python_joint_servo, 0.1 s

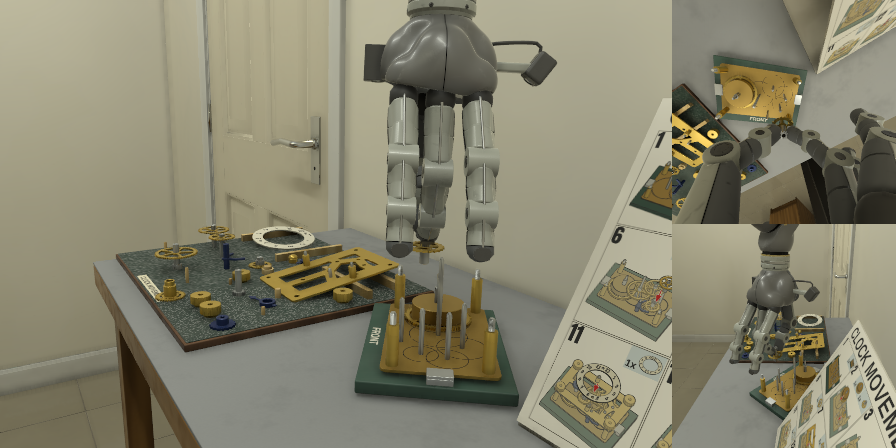R joints -36 45 -49 105 21 61 74, 576 -27 157, -7 -5 -100, -51 -86 8, 5, tips 0 -16 175, 30 95 176, 0 12 177, -30 95 176. Torso joints 879. Base. Camera 267 -438 267, 45 86 -22, 89 -46 1
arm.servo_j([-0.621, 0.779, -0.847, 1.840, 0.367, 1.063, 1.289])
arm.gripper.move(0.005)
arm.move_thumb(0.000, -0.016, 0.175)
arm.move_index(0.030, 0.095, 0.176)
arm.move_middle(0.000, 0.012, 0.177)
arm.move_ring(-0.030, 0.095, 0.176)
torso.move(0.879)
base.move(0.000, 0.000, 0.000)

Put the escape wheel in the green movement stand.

arm.servo_j([-0.619, 0.782, -0.844, 1.840, 0.371, 1.060, 1.289])
arm.gripper.move(0.000)
arm.move_thumb(0.000, -0.010, 0.173)
arm.move_middle(0.000, 0.002, 0.174)
